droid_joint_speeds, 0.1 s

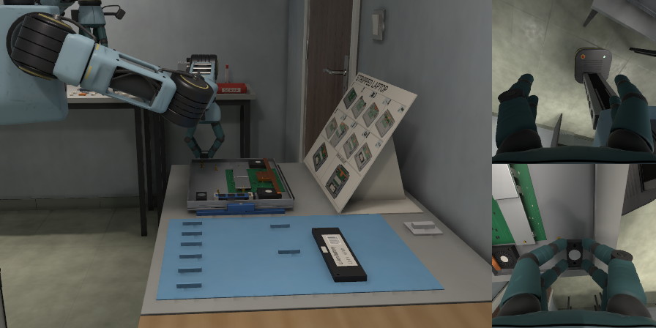R joints 65 8 -72 80 -117 99 92, 472 16 68, -1 -1 -100, -89 45 0, 19, tips 19 -16 131, 19 18 131, -19 18 131, -19 -16 131. L joints 120 75 -75 144 -48 108 -13, 239 224 306, 0 0 -100, 0 -100 0, 112, tips 19 66 131, 19 -66 131, -19 -66 131, -19 66 131. Torso joints 677. Base. Camera -30 -1238 427, 43 86 -28, 90 -44 0

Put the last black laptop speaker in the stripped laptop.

[-0.03, -0.25, -0.10, -0.38, -0.04, -0.20, -0.19, 0.97, 0.000, 0.000, 0.000, 0.000, 0.000, 0.000, 0.000, 0.000, 0.000, 0.000, 0.000, 0.000, 0.00, -0.03, 0.00, 0.00, 0.00, -0.01, 0.02, 0.00, 0.000, 0.000, 0.000, 0.000, 0.000, 0.000, 0.000, 0.000, 0.000, 0.000, 0.000, 0.000, 0.000, 0.000, 0.000, 0.00]
